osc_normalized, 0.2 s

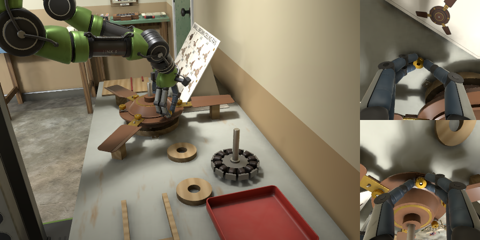R 477 -62 85, -4 -4 -100, -71 -71 6, 22, tips 0 -20 145, 12 19 146, -12 19 146. L 493 178 17, -2 6 -100, 34 -94 -6, 11, tips 0 14 144, 12 -13 146, -12 -15 146. Base. Camera 312 -995 526, 19 87 -45, 97 -23 -4

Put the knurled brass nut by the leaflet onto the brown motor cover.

[-0.002, 0.004, 0.016, 0.000, 0.001, 0.318, 0.63, 0.000, 0.000, 0.000, 0.000, 0.000, 0.000, 0.000, 0.000, 0.000, 0.001, -0.002, 0.045, 0.000, 0.000, 0.000, 0.99, 0.000, 0.000, 0.000, 0.000, 0.000, 0.000, 0.000, 0.000, 0.000, 0.000, 0.000, 0.000]
